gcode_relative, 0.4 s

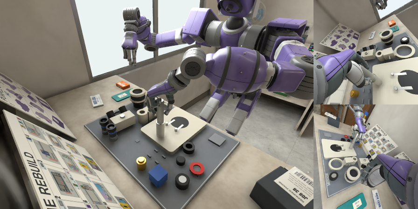R 446 -310 218, 0 0 -100, 76 65 0, 4, tips 15 37 125, 24 56 125, 6 57 125, -10 40 66. L 570 1 148, 0 1 -100, -41 91 1, 27, tips 16 -25 124, 24 -67 125, 6 -68 125, -10 -42 57. Base. Camera 932 361 514, -57 -60 -55, -72 69 -1

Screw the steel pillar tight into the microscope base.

T1 G91 G1 X0.0 Y0.0 Z0.0 A0.0 B0.0 C0.0 S4.3
T2 G91 G1 X-0.4 Y-0.3 Z-0.3 A0.0 B0.1 C43.2 S29.4
T2 M100 (thumb) -1.1 0.9 1.3
T2 M100 (middle) 0.0 -1.0 0.0
T2 M100 (ring) 0.0 1.0 5.3
